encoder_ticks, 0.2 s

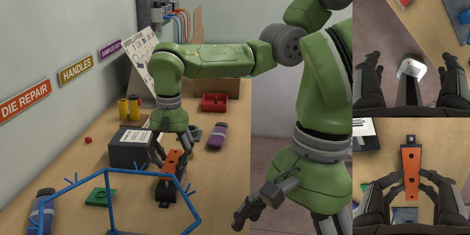R joints -8 4 26 65 141 116 -7, 513 -136 76, 0 0 -100, -92 40 0, 28, tips 19 -21 146, 18 23 146, -18 23 146, -18 -21 146. L joints 18 -19 47 86 131 138 -133, 437 297 178, 9 -3 -100, 44 -89 7, 126, tips 18 74 147, 18 -74 147, -18 -74 147, -18 74 147. Torso joints 800. Base. Camera 647 602 522, -18 -90 -40, -98 21 -3
1956,2095,2340,2785,3658,3363,1969,28,19,-21,146,18,23,146,-18,23,146,-18,-21,146,2251,1826,2578,3023,3536,3622,537,126,18,74,147,18,-74,147,-18,-74,147,-18,74,147,800,0,0,2048

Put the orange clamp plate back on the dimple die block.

1956,2100,2324,2778,3671,3336,1983,13,19,-3,139,18,-1,137,-18,-1,137,-18,2,136,2251,1826,2578,3023,3536,3622,537,126,18,74,147,18,-74,147,-18,-74,147,-18,74,147,800,0,0,2048
